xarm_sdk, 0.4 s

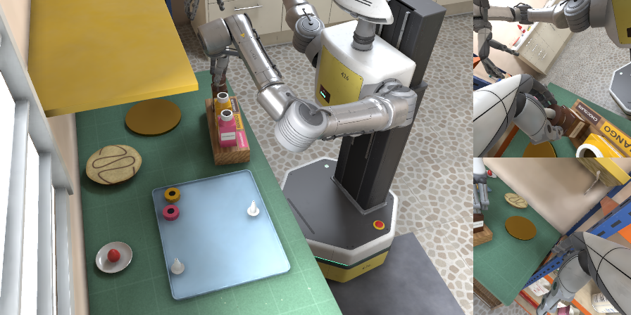R 407 -419 1064, 0 0 -100, 100 0 0, 104, tips 9 -10 133, 25 112 135, 7 113 135, -11 113 131. L 494 -133 994, 10 -6 -99, 56 83 1, 43, tips 14 -20 134, 25 -79 135, 6 -79 136, -11 -73 131. Base. Camera 960 938 1815, -31 -63 -71, -90 44 0
right.set_servo_cartesian([406.9, -418.6, 1063.8, -179.9, 0.0, 90.0])
right.set_gripper_position(850)
right.move_thumb(8.8, -10.0, 133.1)
right.move_index(24.9, 112.3, 134.9)
right.move_middle(6.5, 112.7, 135.3)
right.move_ring(-11.4, 113.1, 131.3)
left.set_servo_cartesian([493.6, -133.2, 994.2, 179.5, 6.8, 145.7])
left.set_gripper_position(351)
left.move_thumb(13.6, -20.3, 134.1)
left.move_index(25.3, -79.1, 135.4)
left.move_middle(6.1, -79.5, 135.6)
left.move_ring(-11.1, -73.2, 131.3)
base.move(0.0, 0.0, 0.0)

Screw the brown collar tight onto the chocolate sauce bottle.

right.set_servo_cartesian([406.5, -418.5, 1064.2, -179.9, 0.0, 90.0])
left.set_servo_cartesian([492.9, -134.3, 995.9, 179.9, 4.8, 197.1])
left.set_gripper_position(391)
left.move_thumb(13.6, -18.5, 134.1)
left.move_index(25.3, -82.5, 135.4)
left.move_middle(6.1, -82.8, 135.6)
left.move_ring(-11.2, -82.8, 131.4)
base.move(-0.2, 0.2, 0.0)
